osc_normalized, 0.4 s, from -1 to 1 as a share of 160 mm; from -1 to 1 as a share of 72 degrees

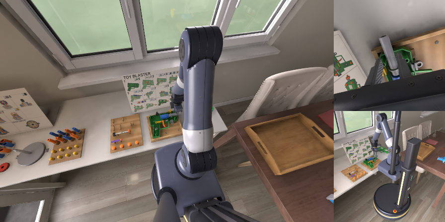R 414 -27 820, 2 -2 -100, -100 1 -2, 31. Base. Head -13 58. Camera 8 138 1519, 52 -12 -85, -23 -97 0

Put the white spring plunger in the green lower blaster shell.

[-0.007, 0.014, 0.061, 0.000, 0.000, 0.000, 0.44, 0.000, 0.000, 0.000, 0.000, 0.000]
